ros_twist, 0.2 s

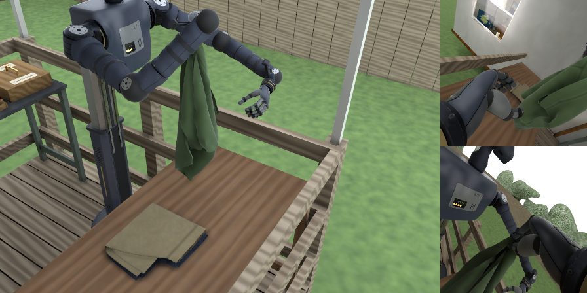R 432 -30 693, -33 38 -87, -57 65 50, 0, tips 15 42 124, 21 50 126, 5 48 126, -12 47 122, -28 49 109. L 571 132 370, -59 -73 -35, -78 63 0, 53, tips 15 -13 124, 21 -81 125, 4 -81 125, -13 -81 122, -28 -83 109. Base. Camera 1187 -1194 1224, -39 71 -59, 87 49 2

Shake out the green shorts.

right_twist: {linear: {x: -0.036, y: 0.014, z: -0.005}, angular: {x: -0.01, y: 0.01, z: 0.11}}
right_gripper: {position: 0.000}
right_thumb: {thumb_x: 0.000, thumb_y: 0.000, thumb_z: 0.000}
right_index: {index_x: 0.000, index_y: 0.000, index_z: 0.000}
right_middle: {middle_x: 0.000, middle_y: 0.000, middle_z: 0.000}
right_ring: {ring_x: 0.000, ring_y: 0.000, ring_z: 0.000}
right_little: {little_x: 0.000, little_y: 0.000, little_z: 0.000}
left_twist: {linear: {x: -0.008, y: -0.010, z: -0.028}, angular: {x: -0.01, y: 0.01, z: -0.08}}
left_gripper: {position: 0.054}
left_thumb: {thumb_x: -0.001, thumb_y: 0.007, thumb_z: 0.000}
left_index: {index_x: 0.000, index_y: 0.000, index_z: 0.000}
left_middle: {middle_x: 0.000, middle_y: 0.000, middle_z: 0.000}
left_ring: {ring_x: 0.000, ring_y: 0.000, ring_z: 0.000}
left_little: {little_x: 0.000, little_y: -0.009, little_z: 0.000}
cmd_vel: {linear: {x: 0.000, y: 0.000}, angular: {z: 0.00}}
